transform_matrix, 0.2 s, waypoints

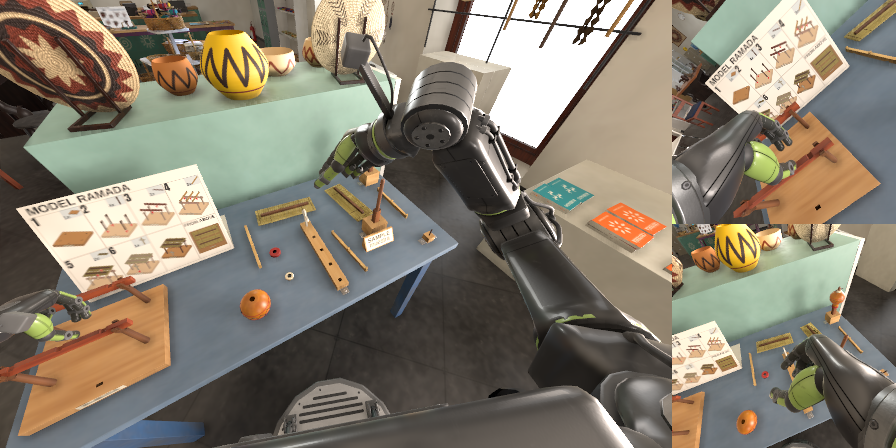R 442 -33 1172, 4 68 -73, 95 -25 -18, 19, tips 15 23 124, 15 71 125, 6 43 74, -10 40 66, -22 39 60. L 328 496 940, 1 -2 -100, -98 -21 -1, 21, tips 15 -28 125, 24 -65 125, 6 -65 125, -10 -40 66, -22 -39 60. Base. Head -8 48. Camera 99 -9 1418, 67 -10 -74, -14 -99 0
right matrix: 0.305 0.952 0.036 0.442 0.686 -0.245 0.685 -0.033 0.661 -0.184 -0.728 1.172; gripper: 0.019; thumb: 0.015 0.023 0.124; index: 0.015 0.071 0.125; middle: 0.006 0.043 0.074; ring: -0.010 0.040 0.066; little: -0.022 0.039 0.060
left matrix: 0.215 -0.977 0.009 0.328 -0.976 -0.215 -0.018 0.496 0.020 -0.005 -1.000 0.940; gripper: 0.021; thumb: 0.015 -0.028 0.125; index: 0.024 -0.065 0.125; middle: 0.006 -0.065 0.125; ring: -0.010 -0.040 0.066; little: -0.022 -0.039 0.060
base: 0.000 0.000 0.000
head: -0.141 0.833

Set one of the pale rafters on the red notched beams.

right matrix: 0.307 0.951 0.032 0.443 0.691 -0.246 0.680 -0.033 0.655 -0.187 -0.732 1.172; gripper: 0.020; thumb: 0.015 0.024 0.124; index: 0.014 0.072 0.126; little: -0.021 0.038 0.058
left matrix: 0.078 -0.997 0.006 0.359 -0.997 -0.079 -0.015 0.455 0.016 -0.005 -1.000 0.942; gripper: 0.022; index: 0.023 -0.065 0.126; ring: -0.010 -0.040 0.065; little: -0.021 -0.039 0.059
